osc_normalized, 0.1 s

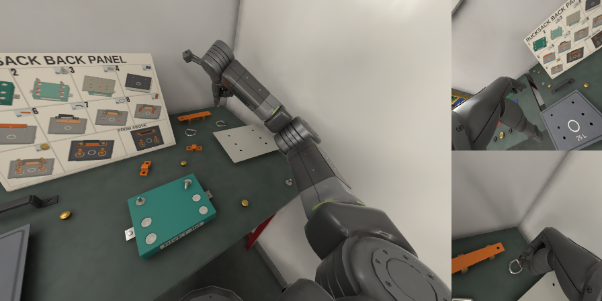R 658 -385 968, 20 -5 -98, 56 -82 15, 0, tips 15 34 125, 16 53 126, 7 43 70, -10 41 62, -21 39 56. L 415 327 1139, 0 0 -100, -100 0 0, 96, tips 15 12 123, 21 -106 124, 4 -106 125, -13 -107 122, -28 -104 102. Base. Head -35 33. Camera 169 -51 1239, 56 -48 -67, -56 -82 12

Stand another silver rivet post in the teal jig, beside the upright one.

[-0.069, 0.122, 0.044, -0.036, -0.007, 0.166, 1.00, 0.000, 0.000, 0.000, 0.000, 0.000, 0.000, 0.000, 0.000, 0.000, 0.000, 0.000, 0.000, 0.000, 0.000, 0.000, 0.000, 0.000, 0.000, 0.000, 0.000, 0.000, -1.00, 0.000, 0.000, 0.000, 0.000, 0.000, 0.000, 0.000, 0.000, 0.000, 0.000, 0.000, 0.000, 0.000, 0.000, 0.000, 0.000, 0.000, 0.000, 0.000, 0.000]
